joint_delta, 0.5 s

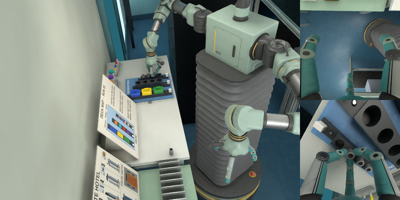R joints 87 102 -127 120 85 -63 59, 207 -508 56, 2 1 -100, 96 -29 1, 15, tips 0 -15 146, 15 9 146, -13 7 146. L joints 83 65 -75 105 -133 124 -93, 455 382 270, 0 0 -100, 0 -100 0, 142, tips 0 82 147, 71 -41 147, -71 -41 147. Torso joints 511. Base. Camera 962 723 1136, -36 -64 -67, -81 57 -11

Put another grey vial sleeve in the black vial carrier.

R499516533517526462503510t500495500i504502500m496502500 B500500500
